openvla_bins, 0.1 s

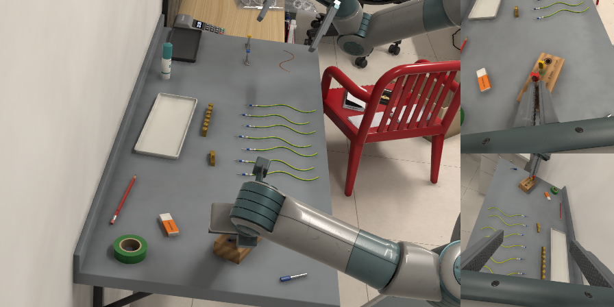R 132 -282 1764, -43 85 -30, -86 -49 -15, 128. L 16 148 1435, -10 24 96, 99 8 8, 7. Camera 934, 11 -84 -53

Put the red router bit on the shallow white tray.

128 128 128 128 128 128 255 128 128 128 120 127 127 17
